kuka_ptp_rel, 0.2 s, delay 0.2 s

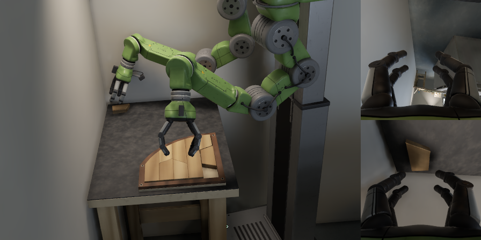R joints 23 -13 62 63 156 105 40, 571 -360 75, 44 -2 -90, 7 100 1, 60, tips 18 -38 147, 18 38 147, -18 38 147, -18 -38 147. L joints 4 -34 78 87 28 -147 31, 436 340 194, 20 49 -85, -98 18 -13, 57, tips 19 36 147, 18 -37 147, -18 -36 146, -18 36 147. Torso joints 734. Base. Camera 636 1415 910, -17 -86 -49, -97 23 -6

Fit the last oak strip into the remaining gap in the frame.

R: PTP_REL {A1 -0.02, A2 0.10, A3 -0.05, A4 -0.10, A5 0.01, A6 -0.04, A7 0.03}
R: GRIP(60.7)
L: PTP_REL {A1 9.79, A2 3.47, A3 0.45, A4 -0.05, A5 7.03, A6 0.65, A7 -16.53}
